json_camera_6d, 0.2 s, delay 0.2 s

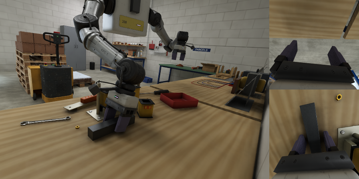R -65 110 437, -31 95 5, -71 -26 66, 54. L 358 -255 1109, -10 96 27, -81 8 -58, 94. Base. Camera 252, 10 -96 -27
{"right": {"position": [-0.065, 0.110, 0.437], "rotation": [-0.636, -0.170, -0.752, -0.707, -0.263, 0.657], "gripper": 0.054}, "left": {"position": [0.358, -0.255, 1.109], "rotation": [0.580, 0.280, -0.765, -0.808, 0.082, -0.583], "gripper": 0.094}, "base": [0.000, 0.000, 0.000]}

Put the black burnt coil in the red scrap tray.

{"right": {"position": [-0.061, 0.070, 0.427], "rotation": [-0.645, -0.157, -0.747, -0.713, -0.228, 0.663], "gripper": 0.080}, "left": {"position": [0.358, -0.255, 1.109], "rotation": [0.580, 0.280, -0.765, -0.808, 0.082, -0.583], "gripper": 0.094}, "base": [0.000, 0.000, 0.000]}
